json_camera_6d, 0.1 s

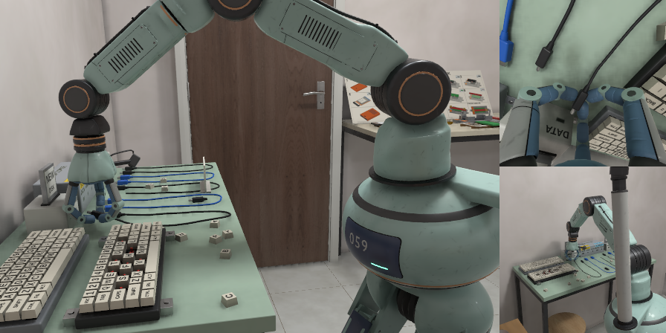R -312 113 864, 2 97 22, 17 22 -96, 12, tips 0 -16 133, 11 7 131, -11 6 131. Base. Camera 1173, -2 -97 -23
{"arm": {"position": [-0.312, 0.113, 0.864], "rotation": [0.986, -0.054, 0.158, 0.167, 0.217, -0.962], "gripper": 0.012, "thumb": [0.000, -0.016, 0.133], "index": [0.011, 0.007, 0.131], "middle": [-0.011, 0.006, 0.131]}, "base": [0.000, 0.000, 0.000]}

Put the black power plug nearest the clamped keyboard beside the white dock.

{"arm": {"position": [-0.306, 0.087, 0.863], "rotation": [0.985, -0.054, 0.163, 0.171, 0.217, -0.961], "gripper": 0.000, "thumb": [0.000, -0.010, 0.129], "index": [0.011, 0.003, 0.130], "middle": [-0.010, 0.002, 0.130]}, "base": [0.000, 0.000, 0.000]}
